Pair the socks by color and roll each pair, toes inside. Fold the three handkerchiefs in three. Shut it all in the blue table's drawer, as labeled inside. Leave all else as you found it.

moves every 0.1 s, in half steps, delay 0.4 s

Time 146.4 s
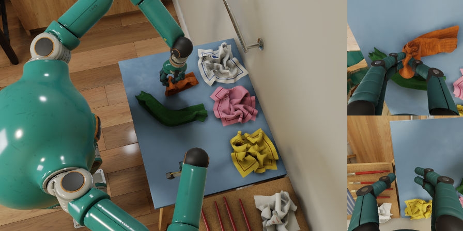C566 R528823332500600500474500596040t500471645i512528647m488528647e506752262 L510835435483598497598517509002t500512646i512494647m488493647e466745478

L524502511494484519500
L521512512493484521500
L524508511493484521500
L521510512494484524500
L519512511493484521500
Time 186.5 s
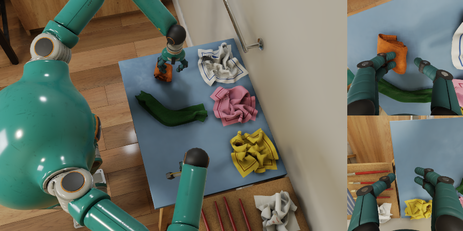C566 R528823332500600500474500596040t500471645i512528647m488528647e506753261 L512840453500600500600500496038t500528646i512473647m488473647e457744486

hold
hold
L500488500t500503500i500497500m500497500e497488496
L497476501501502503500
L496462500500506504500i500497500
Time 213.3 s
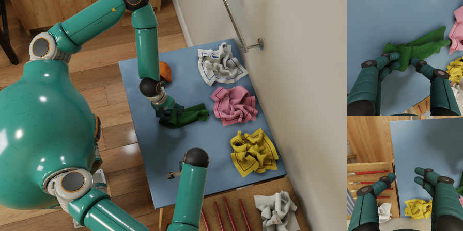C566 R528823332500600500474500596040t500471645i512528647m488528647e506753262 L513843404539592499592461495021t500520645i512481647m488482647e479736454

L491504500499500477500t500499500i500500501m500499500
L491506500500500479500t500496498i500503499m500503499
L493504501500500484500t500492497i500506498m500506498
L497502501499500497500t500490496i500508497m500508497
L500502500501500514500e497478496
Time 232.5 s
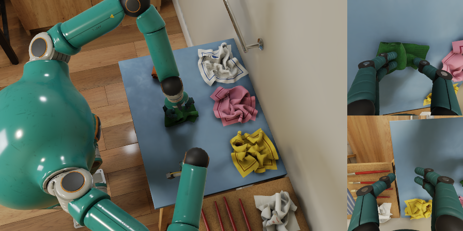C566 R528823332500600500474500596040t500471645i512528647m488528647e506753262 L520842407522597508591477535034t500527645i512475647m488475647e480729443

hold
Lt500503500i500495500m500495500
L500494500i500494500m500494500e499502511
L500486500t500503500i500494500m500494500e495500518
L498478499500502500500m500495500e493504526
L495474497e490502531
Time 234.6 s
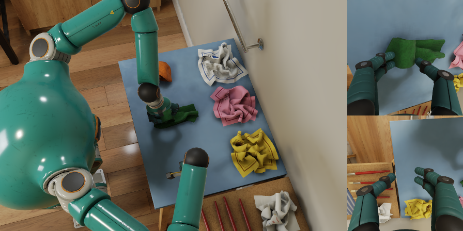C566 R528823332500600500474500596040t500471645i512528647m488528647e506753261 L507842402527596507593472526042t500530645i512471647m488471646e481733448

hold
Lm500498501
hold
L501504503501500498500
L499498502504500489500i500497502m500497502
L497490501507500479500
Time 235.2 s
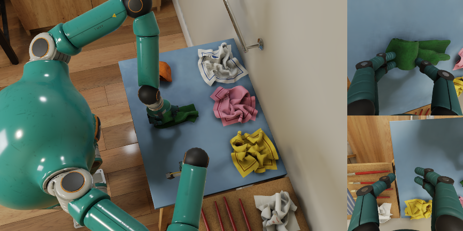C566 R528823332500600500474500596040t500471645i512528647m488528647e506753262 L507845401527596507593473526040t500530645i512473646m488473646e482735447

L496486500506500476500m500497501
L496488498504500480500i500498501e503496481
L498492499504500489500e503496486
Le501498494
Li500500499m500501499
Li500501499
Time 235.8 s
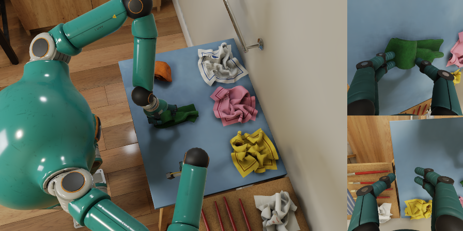C566 R528823332500600500474500596040t500471645i512528647m488528647e506753262 L506843402538592510589461524042t500530645i512470647m488471647e482734445

Li500501499
hold
hold
hold
L498500499500500496500t500497500i500503500m500503500
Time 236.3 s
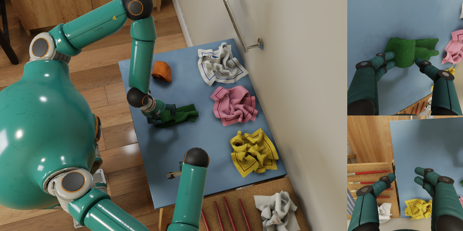C566 R528823332500600500474500596040t500471645i512528647m488528647e506753262 L506842402542590512587456523042t500530645i512471647m488471646e482733444

L495500497502500492500t500488500i500512500m500511500
L490502497503500490500t500488500i500512500m500512500
L490502497502500488500t500489500i500511500m500511500
L492502498502500488500t500497499i500503499m500503499
L493502496503500490500t500493497i500506498m500505498
L495502497t500489496i500509497m500508497e505502487
L496504498498500504500i500508498e499496497
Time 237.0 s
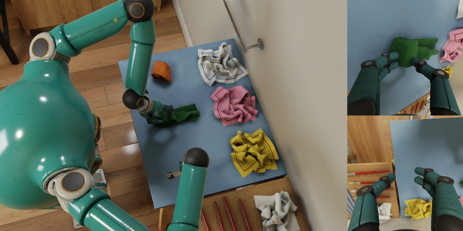C566 R528823332500600500474500596040t500471645i512528647m488528647e506753262 L505842401547587513584451523022t500520646i512481647m488480646e483735442

L497504501496500516500m500505499
L501506503495498527500i500503500m500503500
L504506502491500534500t500499500i500501500m500501500
L505504503490500535500t500501501i500500501m500500501
L505502503490500535500t500502502i500499501m500499501e486486517
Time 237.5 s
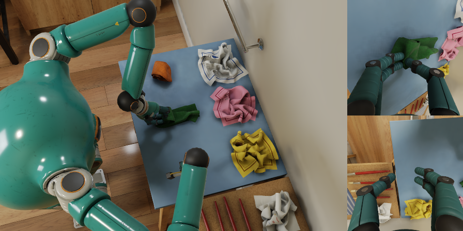C566 R528823332500600500474500596040t500471645i512528647m488528647e506753262 L504843401548587513584450523001t500508642i512491644m488489644e484736441

L506502501491500534500t500503502i500498501m500499501
L504500500494500519500m500499501
hold
hold
Lt500501501
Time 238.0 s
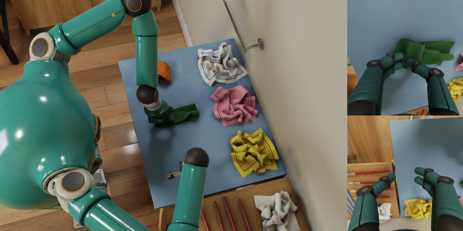C566 R528823332500600500474500596040t500471645i512528647m488528647e506753262 L504844401518598505595481526003t500510644i512490645m488489645e481733447

Li500499501
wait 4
L502498501496500516500
L504496502492500532500
L505496503489500537500
L507498504489500537500
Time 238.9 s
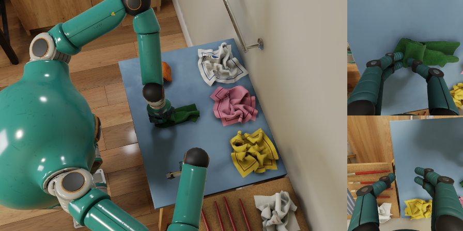C566 R528823332500600500474500596040t500471645i512528647m488528647e506753261 L504844401516599504595484527006t500512645i512488647m488488646e481733448

L507498504489502537500
L505498503490502535500
L502500501493500521500
L500500500498500508500
hold
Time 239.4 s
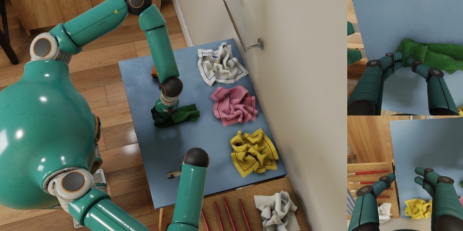C566 R528823332500600500474500596040t500471645i512528647m488528647e506753261 L505843401483598495595517526006t500512645i512488647m488488646e482743455

hold
L500502500
hold
L500502500
L500504500
hold
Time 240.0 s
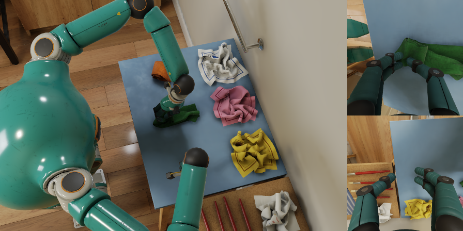C566 R528823332500600500474500596040t500471645i512528647m488528647e506753261 L505843401473596493593528525006t500512645i512488647m488488646e483747456

hold
hold
L500498500497500510500t500502500i500498500m500498500
L499498502496500520500t500510501i500491501m500490501
L497498501495500518500t500519501i500482501m500482501
L496498498497500510500t500520500i500481500m500482500
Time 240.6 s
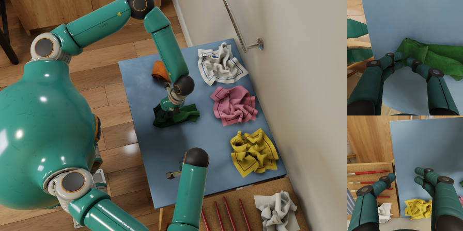C566 R528823332500600500474500596040t500471645i512528647m488528647e506753261 L505843401473596493593528525006t500512645i512488647m488488646e483747456

L495496497500500500500t500517499i500487499
L492498498501500494500t500513499
L492500498504500489500t500509500
L492502498505500487500t500506500
L492500498503500486500
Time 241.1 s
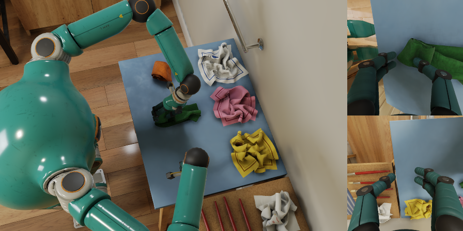C566 R528823332500600500474500596040t500471645i512528647m488528647e506753261 L504842401463592490589538524044t500531645i512469647m488470647e484751456

L492500498503500486500
L490502497504500484500t500501500
L491504495506500481500t500499501
L490506497507500474500t500498501e493456480
L489506496507500470500t500497501e493452471
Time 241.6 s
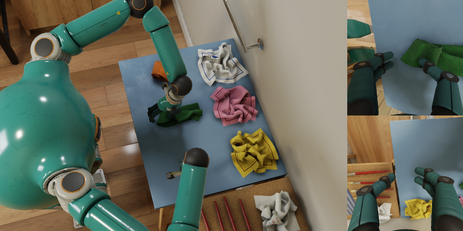C566 R528823332500600500474500596040t500471645i512528647m488528647e506753261 L502842400475597493593526526054t500539645i512467647m488467646e482745456

L489508494508500468500
L490510497509500466500t500497500
L494508499509500466500e502474460
L496508498509500471500t500498500e508500477
L499508497505498478500t500498500
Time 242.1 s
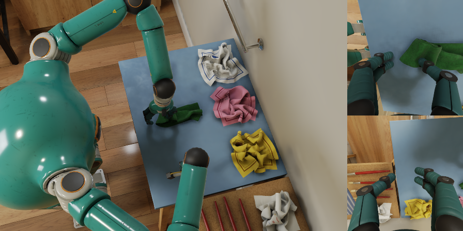C566 R528823332500600500474500596040t500471645i512528647m488528647e506753262 L500844400500600500596501527052t500537646i512467647m488467646e481735450

L501506498503498486500
L500502500502500492500
hold
hold
hold
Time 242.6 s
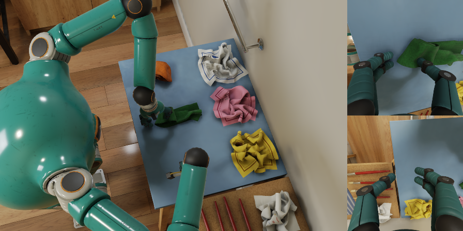C566 R528823332500600500474500596040t500471645i512528647m488528647e506753262 L499846400523597506594476526049t500534646i512467647m488467646e482733444

hold
hold
L498500499t500501500
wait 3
L502500501501504498500t500495500i500505500m500505500
L504500502501508494500
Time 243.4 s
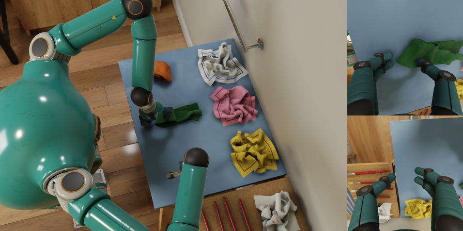C566 R528823332500600500474500596040t500471645i512528647m488528647e506753262 L499846400525597507593475526050t500534646i512467647m488467646e482733444

L504500505502510492500t500495500i500505500m500505500
L506500506502508492500t500494500i500505500m500505500
L506500506503508490500t500494500i500505500m500505500
L505502503501510489500t500494500i500505500m500505500e501502498
L504502502502510488500t500494500i500505500m500505500
L505500503503508486500t500494500i500505500m500505500
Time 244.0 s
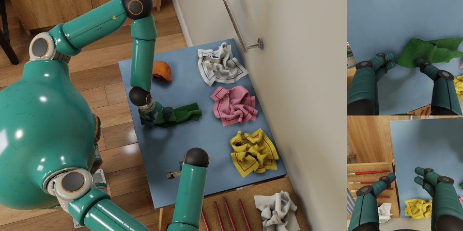C566 R528823332500600500474500596040t500471645i512528647m488528647e506753262 L500846400529595506593470520040t500530646i512472647m488472646e482733444

L504500502501508485500t500494499i500505500m500505500
L504502502501508485500t500494499i500505500m500505500
L504502502501506487500t500494500i500505500m500505500
L506500501501502489500i500505500m500505500
L506496501t500495500i500505500m500505500
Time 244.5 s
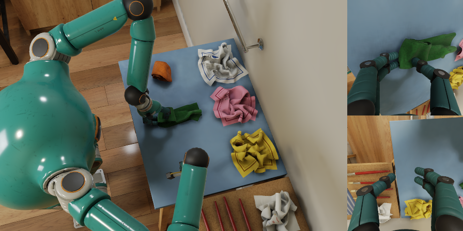C566 R528823332500600500474500596040t500471645i512528647m488528647e506753261 L502846401539592506591461512025t500522646i512479647m488479646e483734444

L504496500499500502500t500494500i500505500m500505500
L506496501499500506500t500494500i500505500m500505500e494488499
L506498501501500507500t500494500i500505500m500506500e495482493
L504498500500500504500t500494500i500505500m500506500
Lt500493499i500506499m500507499
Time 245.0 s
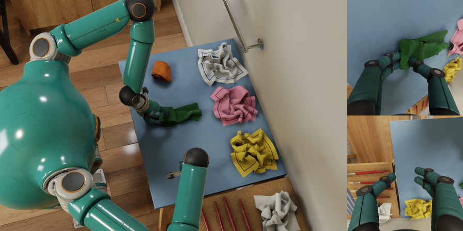C566 R528823332500600500474500596040t500471645i512528647m488528647e506753261 L503846401548587505587452508010t500514646i512486647m488486647e483737446

Li500507499m500507499
Lt500497498i500507499m500508499
Li500508499m500503499
Li500508498
Lt500490496i500505497m500506497
